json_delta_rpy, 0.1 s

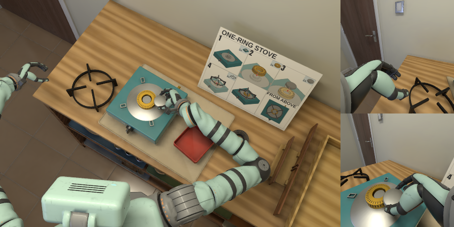R 484 -297 135, 27 62 -73, 91 -41 -1, 30, tips 13 10 104, 13 67 105, 6 38 53. L 705 106 196, -5 -70 -71, -100 7 0, 36, tips 13 -15 105, 18 -63 106, 3 -64 105. Base. Camera -35 -167 1340, 35 -11 -93, -31 -95 0

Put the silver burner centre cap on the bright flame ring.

{"right": {"position": {"x": 9.7, "y": 12.3, "z": 2.4}, "rotation": {"roll": -0.1, "pitch": -0.3, "yaw": 2.6}, "grip": 0.18}}
